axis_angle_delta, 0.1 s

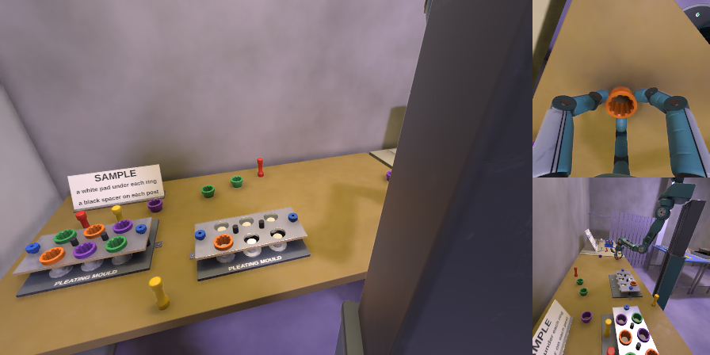R 460 -182 37, 0 0 -100, -54 84 0, 43, tips 0 -30 152, 26 15 152, -26 15 152. Base. Camera -251 159 511, 85 18 -49, 19 -98 -3

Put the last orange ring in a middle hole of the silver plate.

position: -0.9 2.9 3.3; rotation: 0.00 0.00 1.00 2.5; gripper: 2.8; thumb: 0.0 1.1 -0.4; index: -1.6 -0.9 -0.6; middle: 1.6 -0.9 -0.7
base: 0.0 0.0 0.0
